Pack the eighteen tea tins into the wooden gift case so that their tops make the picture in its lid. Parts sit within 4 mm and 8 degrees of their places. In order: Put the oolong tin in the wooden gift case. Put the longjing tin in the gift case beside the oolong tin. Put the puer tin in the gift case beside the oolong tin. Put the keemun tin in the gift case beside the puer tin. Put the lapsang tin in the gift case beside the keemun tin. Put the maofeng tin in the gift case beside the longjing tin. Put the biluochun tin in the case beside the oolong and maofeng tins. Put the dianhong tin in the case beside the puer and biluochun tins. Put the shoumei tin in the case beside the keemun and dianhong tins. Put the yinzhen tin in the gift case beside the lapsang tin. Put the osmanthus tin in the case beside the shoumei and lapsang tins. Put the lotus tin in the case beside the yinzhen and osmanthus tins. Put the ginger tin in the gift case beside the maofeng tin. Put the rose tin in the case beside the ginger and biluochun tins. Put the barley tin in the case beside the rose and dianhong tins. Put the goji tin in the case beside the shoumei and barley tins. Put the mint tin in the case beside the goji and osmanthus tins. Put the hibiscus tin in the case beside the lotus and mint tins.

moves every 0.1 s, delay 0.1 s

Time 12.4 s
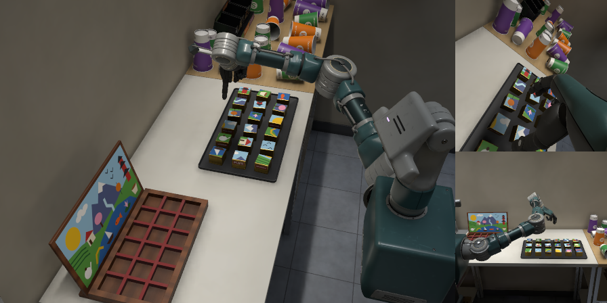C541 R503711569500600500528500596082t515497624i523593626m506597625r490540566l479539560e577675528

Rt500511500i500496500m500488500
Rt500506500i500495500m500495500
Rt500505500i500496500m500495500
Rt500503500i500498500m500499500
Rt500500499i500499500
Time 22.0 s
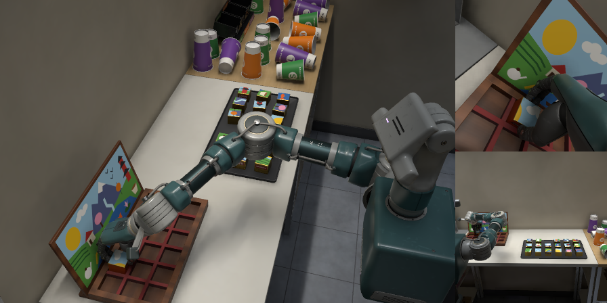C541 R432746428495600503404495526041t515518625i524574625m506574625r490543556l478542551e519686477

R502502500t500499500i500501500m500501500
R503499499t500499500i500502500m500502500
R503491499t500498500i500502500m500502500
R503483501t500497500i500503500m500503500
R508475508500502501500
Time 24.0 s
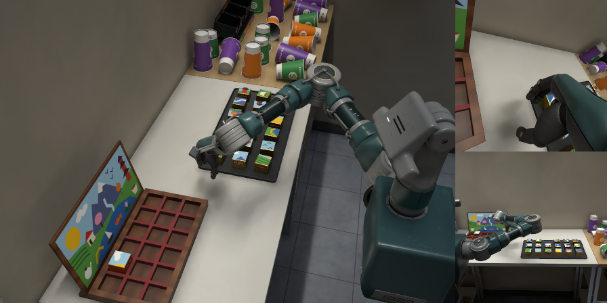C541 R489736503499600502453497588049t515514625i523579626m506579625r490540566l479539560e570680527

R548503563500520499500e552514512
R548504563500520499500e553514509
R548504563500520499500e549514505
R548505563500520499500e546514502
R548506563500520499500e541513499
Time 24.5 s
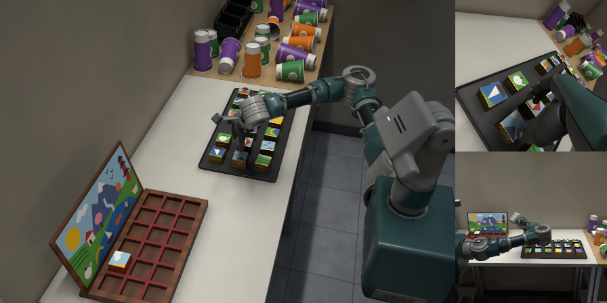C541 R516738538501600501490499599049t515514625i523579626m506579625r490540566l479539560e601688533

R548506562500520500500
R546505559500519500500
R542505554500518500500
R535505545500515500500
R528504535500512500500
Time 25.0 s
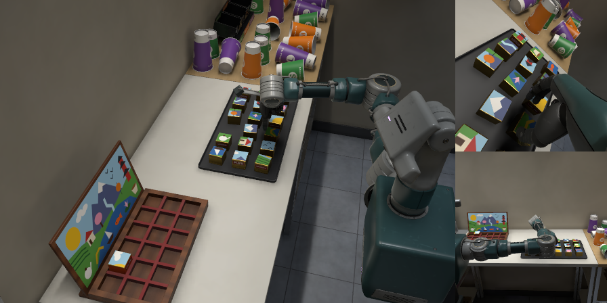C541 R538741567501600499522500597049t515514625i523579626m506579625r490540566l479539560e615692531

R519502523500508500500
R512501514501505499500
R506500506
hold
hold
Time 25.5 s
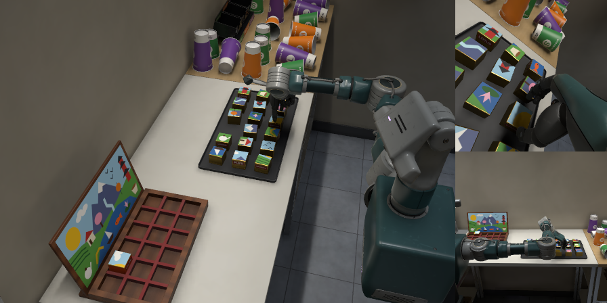C541 R545743577502600500532500595049t515514625i523579626m506579625r490540566l479539560e617693531

hold
hold
hold
R500499497
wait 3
R500507499t500497500i500503500m500503500
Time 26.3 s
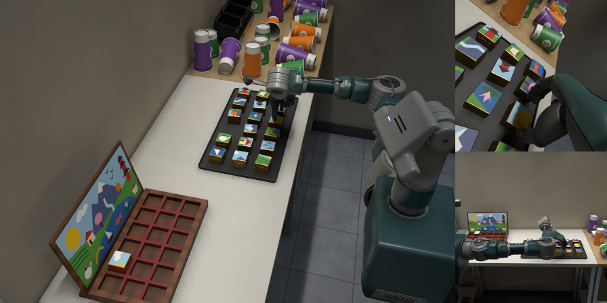C541 R545743577502600500532500595049t515514625i523579626m506579625r490540566l479539560e617693531

R500514498500500501500
R501517498
R501512499
R501506499
hold
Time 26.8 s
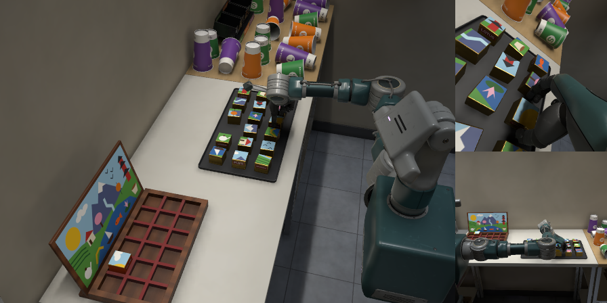C541 R545749576501600500532500595055t515512625i523582626m506582625r490540566l479539560e617693531

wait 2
R501501499t500505500i500495500m500495500
R501502499
R501502499t500505500i500495500m500495500
Rt500504500i500494500m500495500
Rt500504500m500495500
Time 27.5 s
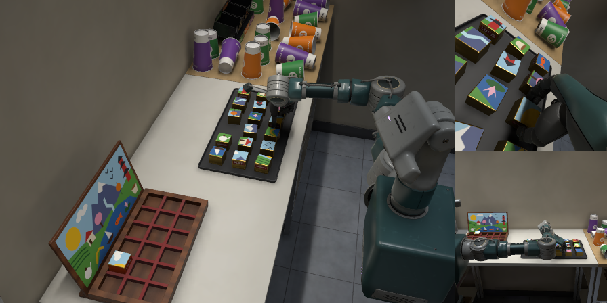C541 R545750576501600500532500595046t515516625i523577626m506577625r490540566l479539560e617693531

R501498498t500500499i500499500m500499500
R501490498t500505499i500498499m500499499l500500499
R500479497t500510499i500496499m500497499r500500497l500500498
R496466493500499500500t501513498i500495499m500495498l501500497
R491458485500497499500r500500497
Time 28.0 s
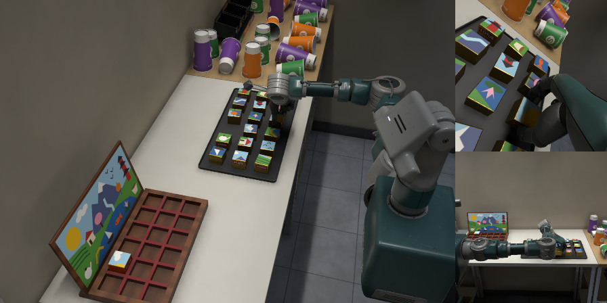C541 R545745576501600500532500595042t515517624i524575625m507575625r490540564l479539558e617693531

R480459471500492499500t501512498i499493499m500493498r500500497l501500497
R471467458500488499500r500500497
R462481445501485499500r500500497l500500498
R457492438501483499500m499494499r500500497l500500498
R454499434501481499500
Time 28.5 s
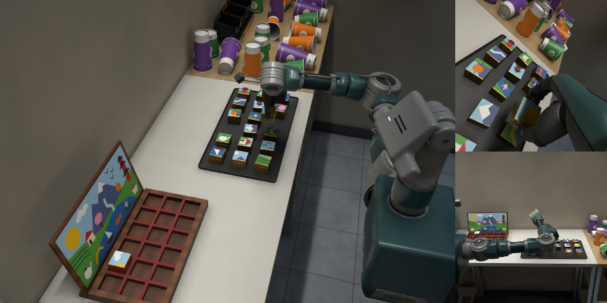C541 R532730558503600501515499599041t515518624i524574625m507574625r491540560l479539554e608690532

R453500433500481499500r500501498l500501498e461482500
R453500432500481499500
R454497433501481500500
R455500432500481500500r499501499l500501499
R454499433500481500500e447486488
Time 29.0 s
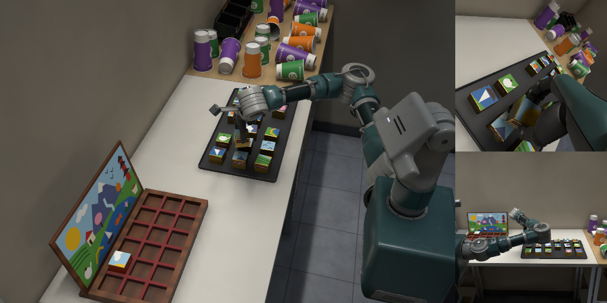C541 R508730525504600504482497598041t515518624i523574625m506574625r491541558l479540552e584682531

R454500433500481499500e445487484
R454499433501481500500r500501499l500501499e444488479
R455500433501481500500e446490475
R455499433501482500500
R455500433501482500500
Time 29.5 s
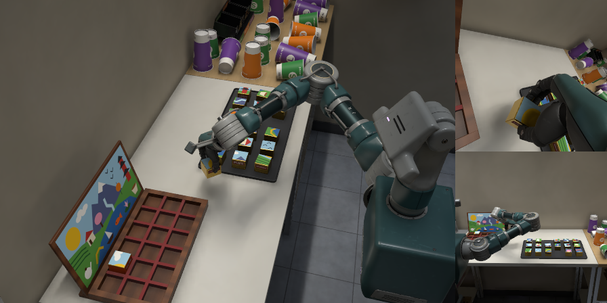C541 R487730496504600506454496589041t515518624i523574625m506574625r490542556l478542551e561676523

R455501433501481501500e451496463
R456503434501481501500
R456502434501481501500
R455504434501481501500
R455504435501481501500e463505452
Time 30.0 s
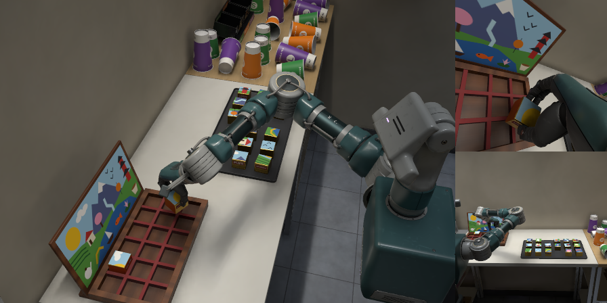C541 R464731463502600509428495569041t515518624i523574625m506574625r490542556l478542551e537675503

R455505435501481501500e467506450
R456504435501481501500e470508447
R457505438501482501500e474511446
R460504444501484502500e479510447
R467503454501487502500
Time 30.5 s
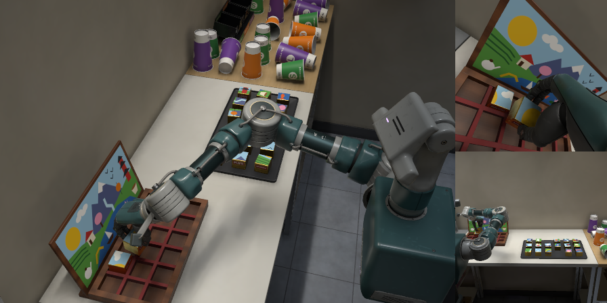C541 R441734431499599511410495543041t515518624i523574625m506574625r490542556l478542551e520678477

R475502464501489502500
R483502476500492502500
R489501486
R495500495500498501500
hold
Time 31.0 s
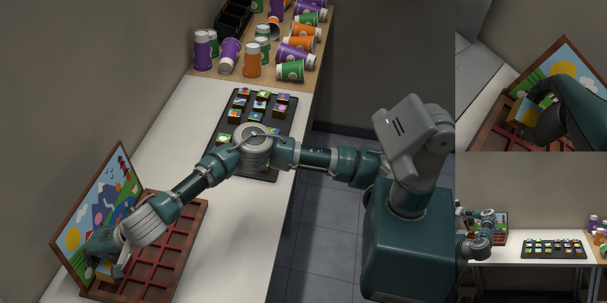C541 R429736414496599511404493527041t515518624i523574625m506574625r490542556l478542551e515682460

hold
hold
hold
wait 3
R501500501
hold
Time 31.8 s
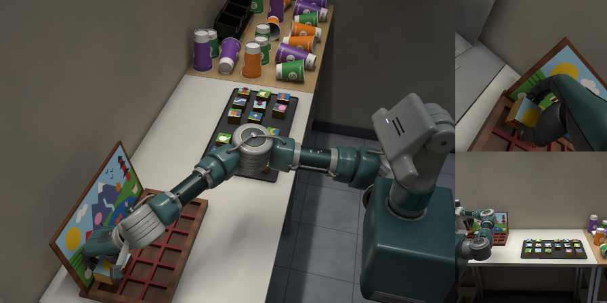C541 R428736414495599511404493526041t515518624i523574625m506574625r490542556l478542551e515683460

hold
R502499499
hold
R501504499e498510498
R501513500e498518500
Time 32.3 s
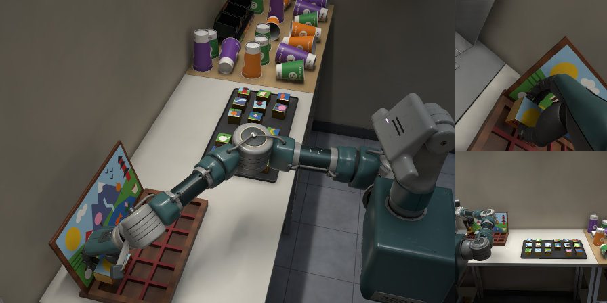C541 R428736414495599511404492526041t515518624i523574625m506574625r490542556l478542551e515683460

R501520500501499500500e497525499
R501519500e499525501
R502514498e499519499
R503509497500500500500e500511498
R503505496
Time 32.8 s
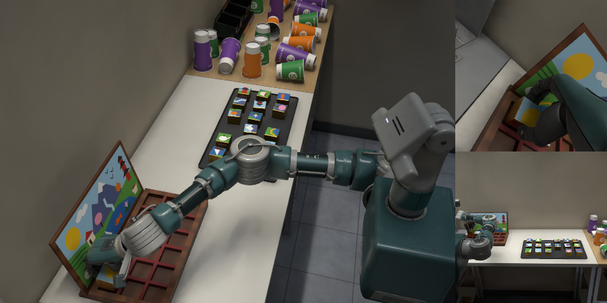C541 R428744414495599512403492525041t515518624i523574625m506574625r490542556l478542551e515692461

R503504497499500500500
R502504500498500501500
R501505503495500501500
R501504503495500501500
hold
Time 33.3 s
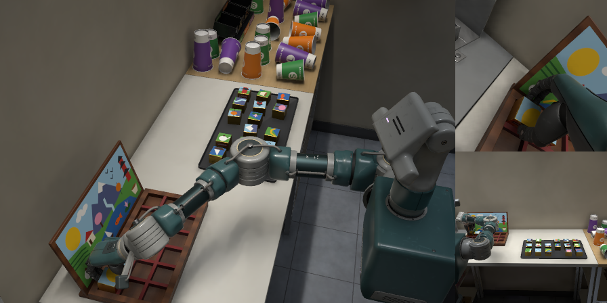C541 R429747414494600507403493525041t515518624i523574625m506574625r490542556l478542551e515695463

hold
hold
hold
R501501500498499501500t500509499i499495499m500495499r500501500
R501502501497499501500t500503500i500498500m500498500
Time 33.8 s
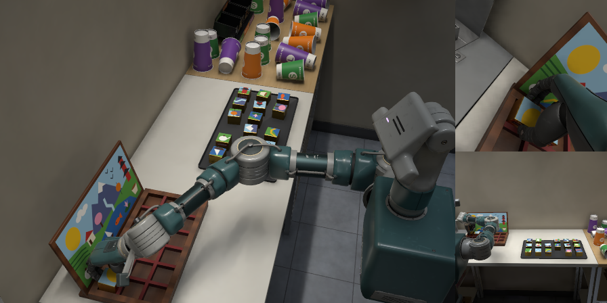C541 R429747414494600506403493525041t515518624i523574625m506574625r490542556l478542551e515695464

R502502501t500499500i500501500m500501500r500499500
R503499500t500499500i500502500m500502500r500499500
R503491499t500499500i500502500m500502500
R503483501t500498500i500502500m500502500
R508475509t500497500i500502500m500502500
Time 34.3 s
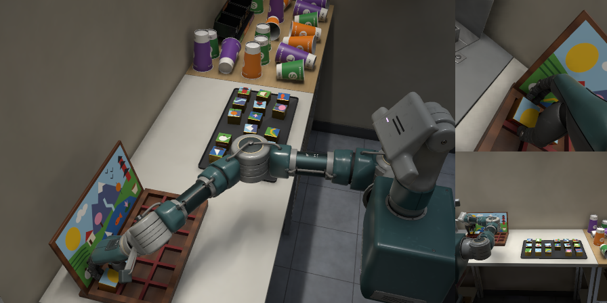C541 R429746414493600503403493525046t515516624i523577625m506577626r490542556l478542551e516696466

R515473520t500498500i500502500m500502500r500499502l500499502
R525479535r500499503l500499503e514488543
R534489547499500499500r500499507l501497504e521493555
R542497558499500498500l501498505e531498565
R546498563499500498500r500500504l500500503e538499565
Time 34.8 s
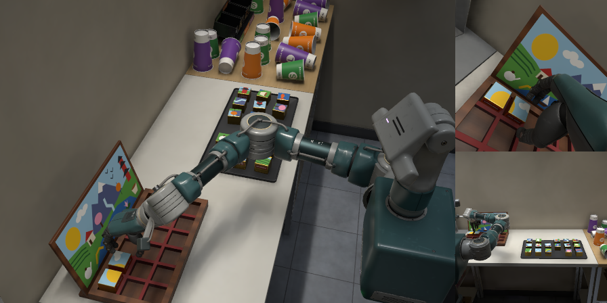C541 R440737429493600503403493525050t515514624i523579625m506579626r490540561l479539555e521690482

R548500565r500500502l500500503
R548501565500500498500r500500502
R547499565500500497500r500500502e555502553
R547501565l500500502e562500549
R547501565500500498500t500501500e567500544
